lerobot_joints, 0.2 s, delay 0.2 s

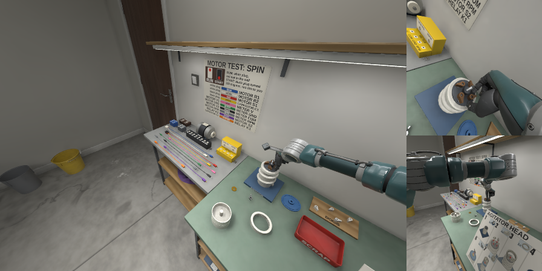R joints 95 62 -115 88 57 -50 66, 626 -380 175, 0 -1 -100, 92 -39 1, 11, tips 15 28 124, 15 65 125, 6 44 74, -10 40 66, -22 39 60. Torso joints 770. Base. Head 0 35. Camera 142 -5 708, 82 0 -58, 0 -100 0
{"j1.pos": 95.4, "j2.pos": 61.6, "j3.pos": -114.5, "j4.pos": 87.5, "j5.pos": 56.9, "j6.pos": -49.5, "j7.pos": 66.4, "grip.pos": 12, "thumb_x.pos": 14.9, "thumb_y.pos": 28.3, "thumb_z.pos": 124.2, "index_x.pos": 15.4, "index_y.pos": 65.1, "index_z.pos": 125.3, "middle_x.pos": 6.3, "middle_y.pos": 43.9, "middle_z.pos": 74.2, "ring_x.pos": -9.9, "ring_y.pos": 40.1, "ring_z.pos": 66.1, "little_x.pos": -21.5, "little_y.pos": 39.1, "little_z.pos": 59.7, "t1.pos": 769.7, "forward.pos": 0.0, "left.pos": 0.0, "turn_left.pos": 0.0, "pan.pos": 0.1, "tilt.pos": 35.0}

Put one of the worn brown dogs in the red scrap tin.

{"j1.pos": 94.8, "j2.pos": 61.3, "j3.pos": -114.5, "j4.pos": 87.1, "j5.pos": 56.5, "j6.pos": -49.1, "j7.pos": 66.7, "grip.pos": 12, "thumb_x.pos": 15.2, "thumb_y.pos": 27.6, "thumb_z.pos": 124.3, "index_x.pos": 15.5, "index_y.pos": 65.2, "index_z.pos": 125.2, "middle_x.pos": 5.7, "middle_y.pos": 43.8, "middle_z.pos": 74.2, "ring_x.pos": -9.3, "ring_y.pos": 40.1, "ring_z.pos": 65.8, "little_x.pos": -21.1, "little_y.pos": 39.3, "little_z.pos": 60.3, "t1.pos": 769.7, "forward.pos": 0.0, "left.pos": 0.0, "turn_left.pos": 0.0, "pan.pos": 0.1, "tilt.pos": 35.0}
